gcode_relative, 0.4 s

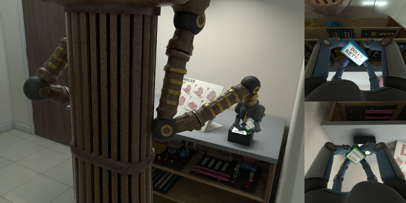R 364 -490 962, 54 0 -84, 59 71 38, 44, tips 0 -31 179, 32 0 178, 0 33 178, -33 0 179. L 249 269 797, 31 0 -95, -67 71 -22, 75, tips 0 47 179, 48 0 179, 0 -47 179, -48 0 179. Base. Camera -958 -664 1447, 84 47 -29, 50 -87 4

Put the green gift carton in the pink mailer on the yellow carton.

T1 G91 G1 X0.0 Y0.0 Z0.0 A0.0 B0.0 C0.0 S29.6
T1 M100 (ring) 0.1 0.0 -1.0
T2 G91 G1 X0.0 Y0.0 Z0.0 A0.0 B0.0 C0.0 S75.3
T2 M100 (index) 0.0 0.0 -1.0
T2 M100 (ring) 1.0 0.2 0.0
M100 (base) -3.6 12.6 0.0
